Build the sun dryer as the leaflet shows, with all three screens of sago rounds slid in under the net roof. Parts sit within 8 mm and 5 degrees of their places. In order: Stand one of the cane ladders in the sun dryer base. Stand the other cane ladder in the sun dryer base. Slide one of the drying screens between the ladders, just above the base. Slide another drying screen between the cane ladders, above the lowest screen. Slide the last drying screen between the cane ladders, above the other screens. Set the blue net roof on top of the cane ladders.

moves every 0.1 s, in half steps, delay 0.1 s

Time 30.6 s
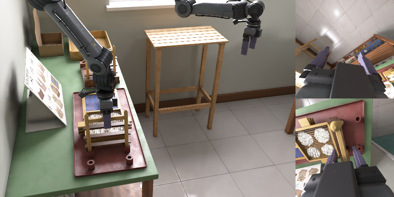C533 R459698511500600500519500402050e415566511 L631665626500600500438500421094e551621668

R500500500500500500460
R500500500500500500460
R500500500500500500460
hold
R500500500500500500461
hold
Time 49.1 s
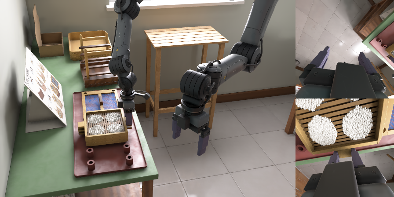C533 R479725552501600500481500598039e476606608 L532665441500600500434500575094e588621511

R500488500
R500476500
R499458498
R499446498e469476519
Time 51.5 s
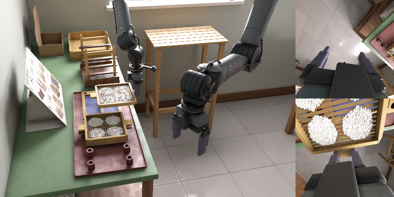C533 R488714601500600500479500598039e464594654 L532665441500600500434500575094e588621511

R559504591500498500500
R559504591
R561502589498498501500
R559502591499496503500e518488544
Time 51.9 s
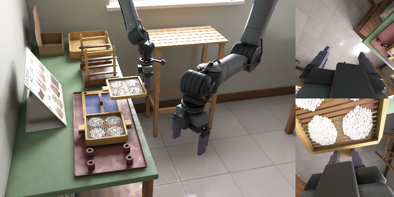C533 R503715624500600500477500597039e468590670 L532665441500600500434500575094e588621511

R557502592e515490536
R553502592
R551502596500498500500
R545502598498496501500
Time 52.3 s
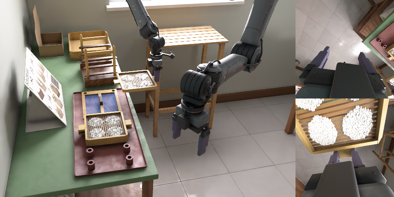C533 R516716645500600500475500597039e472588678 L532665441500600500434500575094e588621511

R537502601
R527502605
R517502607500498500500
R502502607
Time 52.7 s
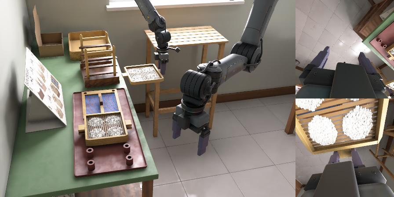C533 R523716668500600500473500596039e477586686 L532665441500600500434500575094e588621511

R490502606499498503500
R477502605
R465502601
R452502597501500502500e510480522
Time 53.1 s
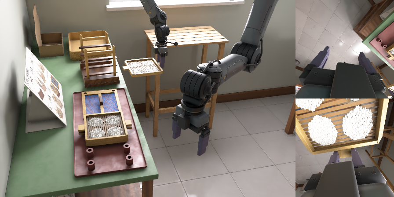C533 R520717692500600499472500596039e479583691 L532665441500600500434500575094e588621511

R446502592e511482519
R448500576
R454500560
R468500539
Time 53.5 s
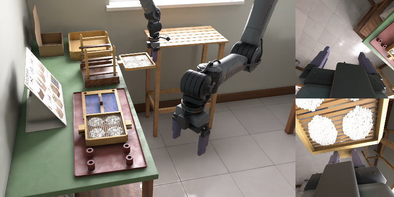C533 R509718711500600500472500596039e481580694 L532665441500600500434500575094e588621511

R481498522
R491498511
hold
R500500500
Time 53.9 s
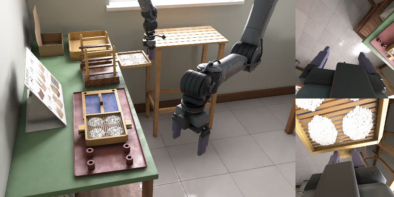C533 R505717715500600500472500596039e481580694 L532665441500600500434500575094e588621511

hold
R497500499
R488498496
R476498492
R456500489
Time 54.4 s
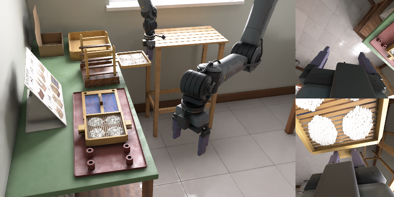C533 R504718715500600500472500596039e480579694 L532665441500600500434500575094e588621511

R443502483
R432502481
R428504479
R419502477
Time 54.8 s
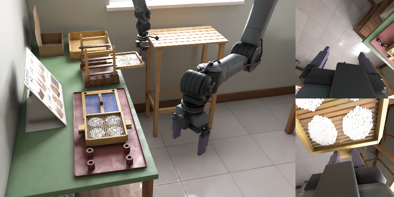C533 R493718711500600500472500596039e478577693 L532665441500600500434500575094e588621511

R413502475498498501500e480492485
R410500474
R412502473
R417500477
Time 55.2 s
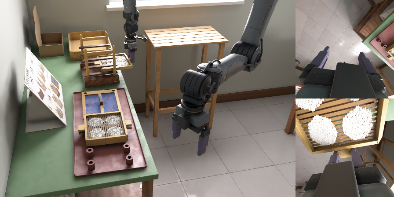C533 R474719706500600499471501596039e474575690 L532665441500600500434500575094e588620511

R422500478
R440502483
R458504488
R470506491
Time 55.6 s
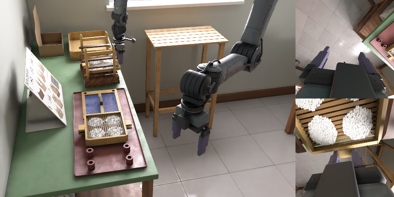C533 R457720701500600499471501596039e471576687 L532665441500600500434500575094e588620511

R476504492
R487502495499500503500
R496502498
hold
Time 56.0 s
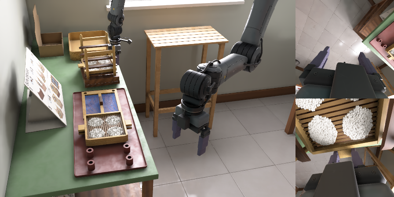C533 R452720700499600500471500596039e471578685 L532665441500600500434500575094e588620511

hold
R500502500501500497527
hold
hold
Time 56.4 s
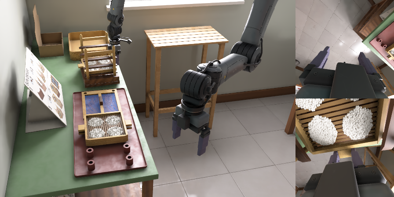C533 R452720700500600500471500596039e471578685 L532665441500600500434500575094e588620511

hold
hold
hold
hold
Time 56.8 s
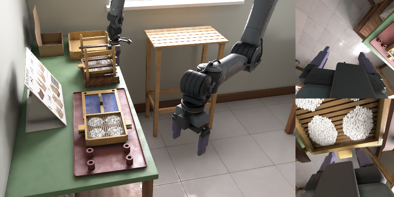C533 R452721700500600500471500596066e471578685 L532665441500600500434500575094e588620511

hold
R507498503
R518494505
R535488513
R556482518
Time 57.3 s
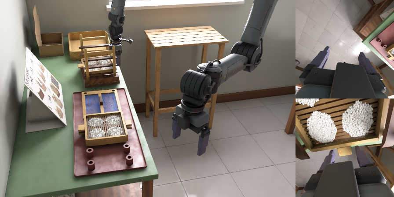C533 R455720700500600500471500596066e471577686 L532665441500600500434500575094e588620511

R570480503
R577482474500502500500
R569488441e493480504
R556494419500502500500
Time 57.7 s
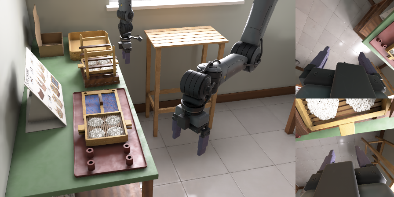C533 R472715696500600500472500596066e471570691 L532665441500600500434500575094e588621511

R543498406500502500500
R538500402501502497500
R531500397499504498500
R528500399
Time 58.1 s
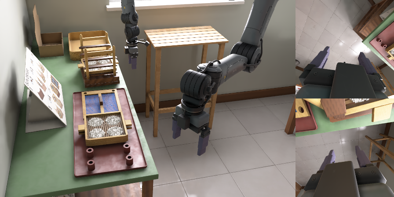C533 R481715674501600500474500597066e470571688 L532665441500600500434500575094e588621511

R524500399500502500500
R520502397500502500500
R517502397500502500500e486532461
R514502396500502500500
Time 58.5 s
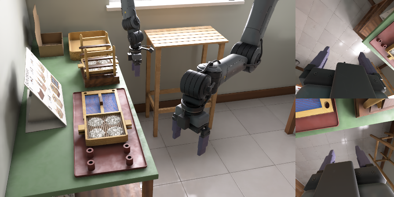C533 R486715651500600500476500597066e468577682 L532665441500600500434500575094e588621511

R513502395500502500500
R513502397500504500500
R508500398
R507500396
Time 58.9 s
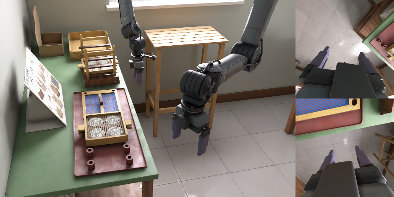C533 R488715631500600500478500598066e466583675 L532665441500600500434500575094e588621511

R505502393502502499500e489538430
R501502395e490536425
R499502395500502500500e496536426
R498502397e500534425
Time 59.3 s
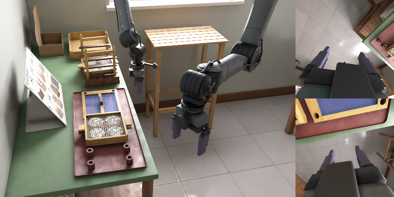C533 R489716604500600500479500598066e464594656 L532665441500600500434500575094e588621511

R494502395500502500500e503530423
R490500396e506526419
R488500397e509524417
R485502396e513520416
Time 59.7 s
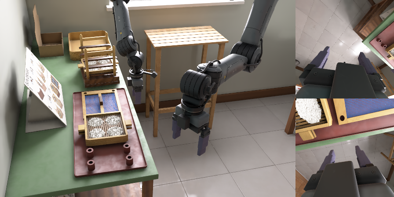C533 R487716584501600500480500598066e465599642 L532665441500600500434500575094e588621511

R481502397500502500500e515514412
R477500398
R474506409
R476516425
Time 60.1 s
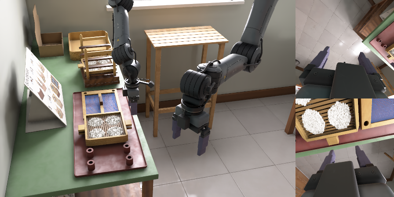C533 R482717559501600500481500598066e470603618 L532665441500600500434500575094e588621511

R484524451
R493528478
R498522497
R499510503
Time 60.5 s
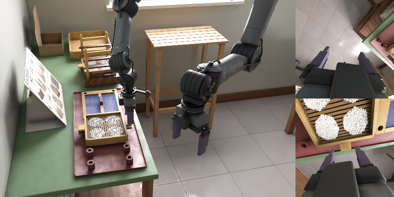C533 R480722552501600500481500598066e475605610 L532665441500600500434500575094e588621511

hold
hold
hold
R500508500
R497516499500498500500
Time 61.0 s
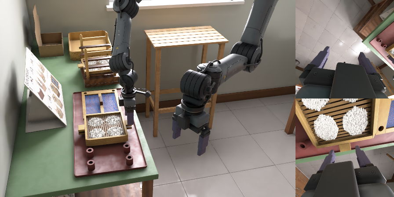C533 R480723552500600500481500598066e475606610 L532665441500600500434500575094e588621511

R497524499
R494528499
R496526501
R494518499
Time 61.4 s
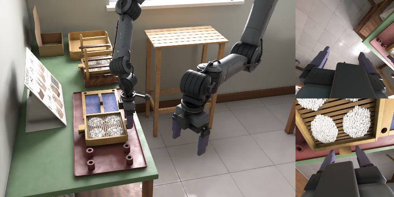C533 R479728552501600500480500598066e479607607 L532665441500600500434500575094e588621511

R497508499
hold
hold
R500500500498500501460
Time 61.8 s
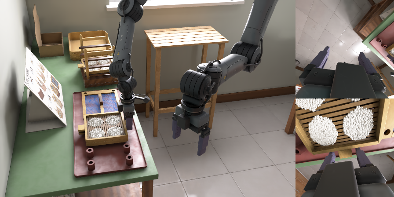C533 R478730552501600500480500598066e480608606 L532665441500600500434500575094e588621511

R500500500498500501460
R500500500500500500460
hold
hold
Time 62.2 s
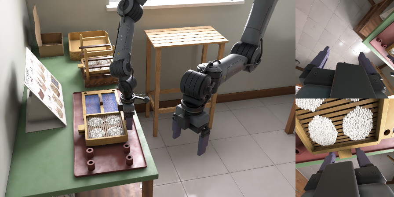C533 R478730552500600500480500598062e480608606 L532665441500600500434500575094e588621511

R500500500500500500460
R500500500500500500460
hold
R500494500
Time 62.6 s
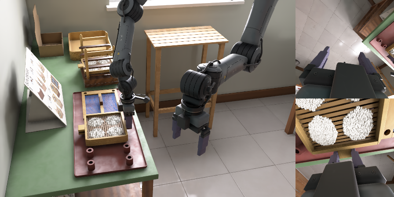C533 R478730552500600500480500598039e480608606 L532665441500600500434500575094e588621511

R500484500e485490506
R497468499e473484514
R497450499e467480522
R498448501e470480523
